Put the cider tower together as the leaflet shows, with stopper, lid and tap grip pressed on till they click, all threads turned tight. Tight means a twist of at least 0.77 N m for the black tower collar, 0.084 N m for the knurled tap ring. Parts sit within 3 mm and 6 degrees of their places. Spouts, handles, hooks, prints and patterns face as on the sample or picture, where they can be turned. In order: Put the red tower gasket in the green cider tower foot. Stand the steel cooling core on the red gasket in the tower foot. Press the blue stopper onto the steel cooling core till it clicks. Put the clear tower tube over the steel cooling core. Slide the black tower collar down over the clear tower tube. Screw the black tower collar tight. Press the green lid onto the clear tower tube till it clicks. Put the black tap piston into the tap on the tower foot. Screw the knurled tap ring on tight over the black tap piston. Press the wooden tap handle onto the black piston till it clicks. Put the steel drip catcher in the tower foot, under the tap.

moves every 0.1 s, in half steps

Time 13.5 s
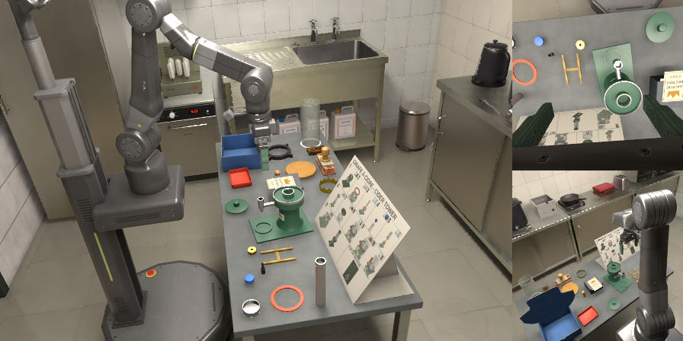C531 R494659526500600500486500599110e422552560

hold
hold
hold
R500512489
R502526473500500500460
R506542455500500500460
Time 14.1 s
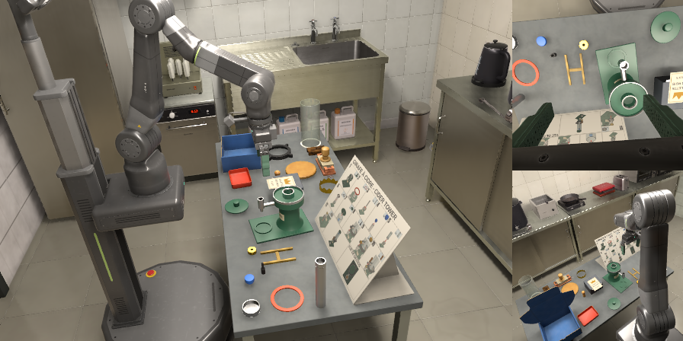C531 R494662522500600500486500599110e424553558

R511556439500500500460
R512572424
R514582414
R514584408499502499460
R514582408499502499475
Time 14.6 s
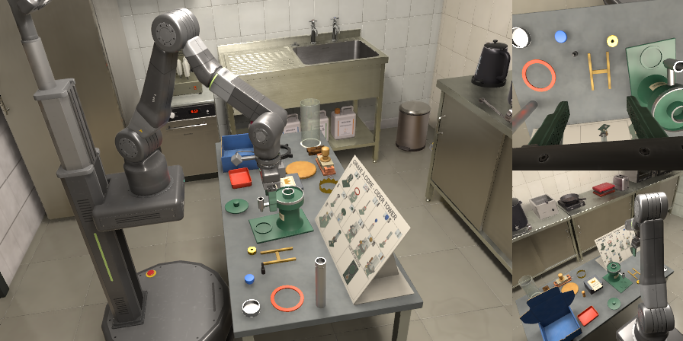C531 R498683500500600501487499599070e441563545

R514582408
R513582410
R513584412
R514586414499502499500
R512590418
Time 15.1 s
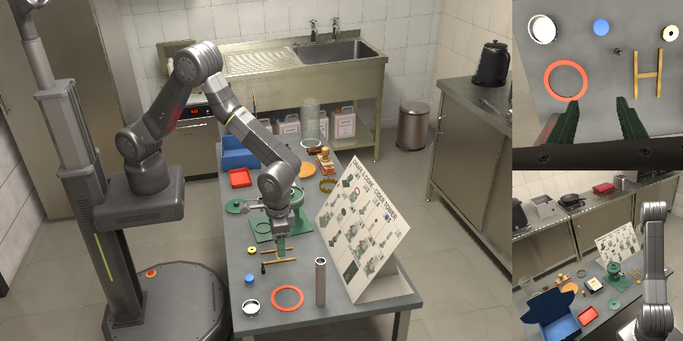C531 R502704478500600501488499599045e456581526

R511590422
R509584435
R508572451
R505554470
R503536486
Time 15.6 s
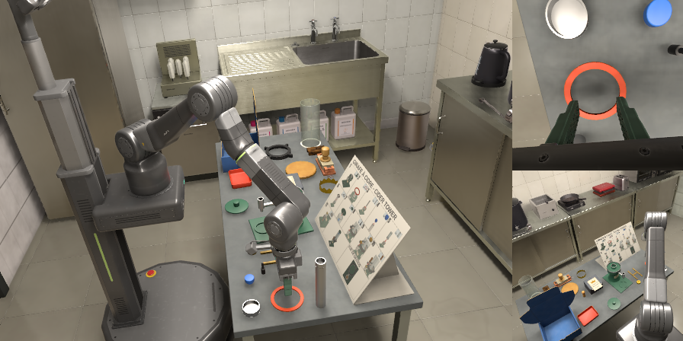C531 R505727462500600501488499599045e464600512

R499516496
hold
hold
R499498501
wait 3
R497496503
hold
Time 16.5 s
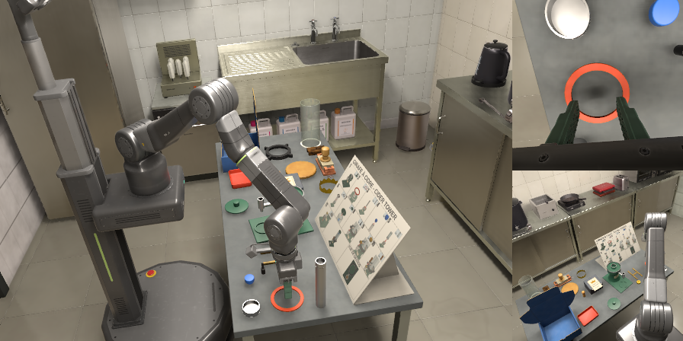C531 R505728461500600500488500599045e465602511

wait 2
R499500501
R499506501
R499510501
R499510501
R499508501
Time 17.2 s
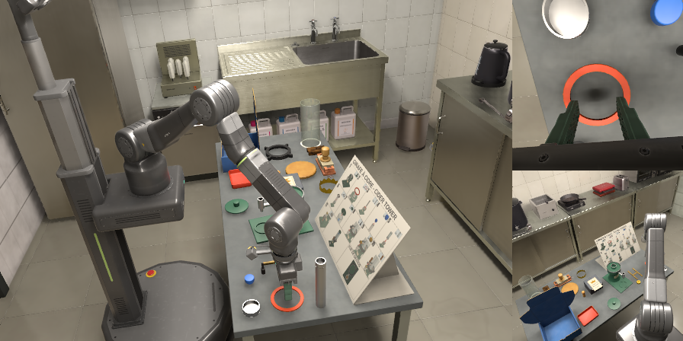C531 R505730461500600500488500599045e466603511

R497508500
R497510500
R499510501
R499510501
R499510501
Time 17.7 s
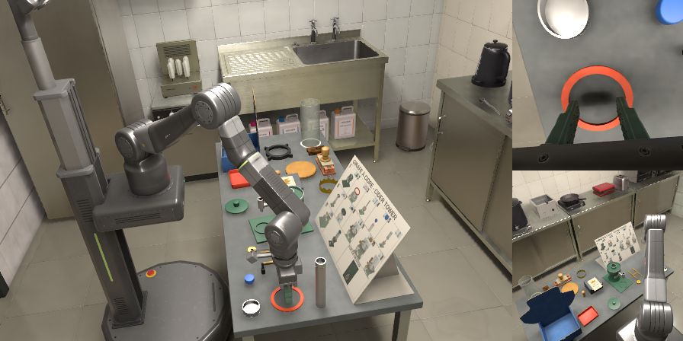C531 R505733461500600500488500599045e466605510

R499510501
R499508501
R497508503
R497508503
R499510501
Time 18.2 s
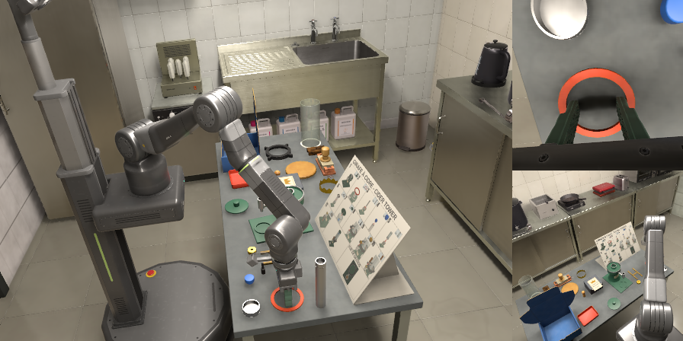C531 R505736461500600500488500599045e467607510

R499510501
R499498501
hold
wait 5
R497498500
R497498500499500501512
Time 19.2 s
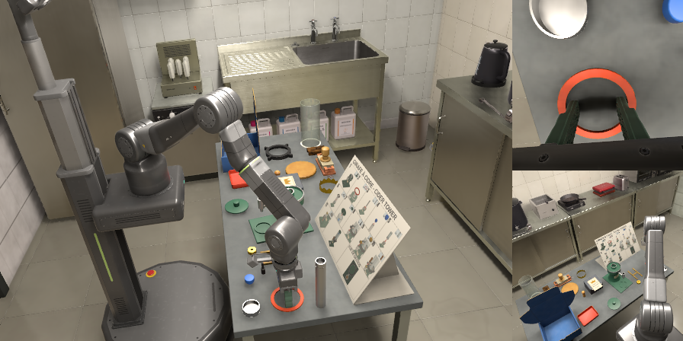C531 R505737461500600500488500599045e467608509

hold
R500498503500500500500
R499498501
hold
hold
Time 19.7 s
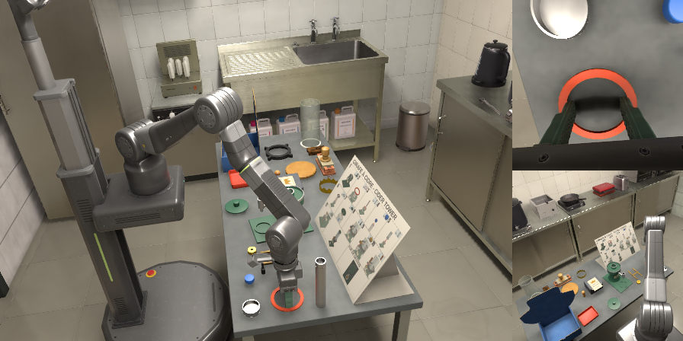C531 R505737461500600500488500599054e468608510

hold
hold
R499482501
R498464507
R501452524
R504446544
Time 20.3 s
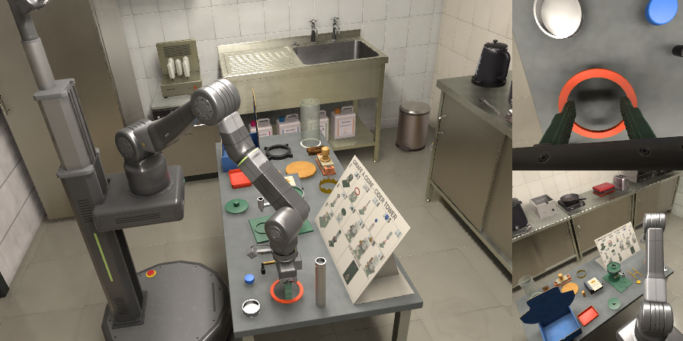C531 R505731463500600500488500599054e466603512

R506438567
R504432585
R506430595
R507430599
R507430602
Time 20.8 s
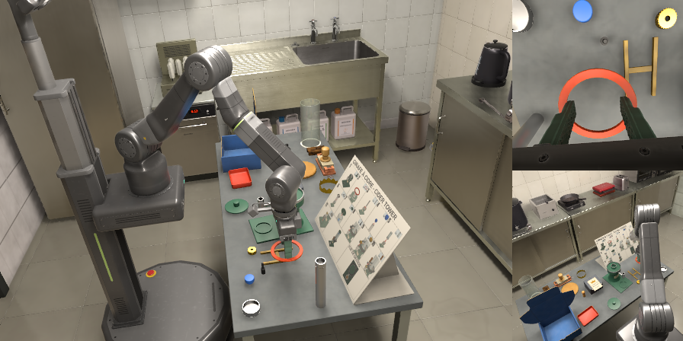C531 R507711488500600499488501599054e462585528

R508432603
R508434603
R508438606
R510448610
R508460615
